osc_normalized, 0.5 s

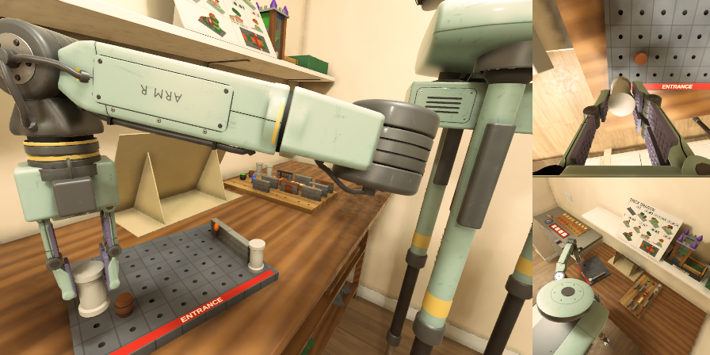R 561 518 135, -4 1 -100, -39 -92 1, 31. Base. Camera 254 662 355, 41 -87 -28, -90 -44 6

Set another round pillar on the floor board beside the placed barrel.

[0.000, -0.004, -0.314, 0.005, 0.010, -0.002, 1.00, 0.000, 0.000, 0.000]
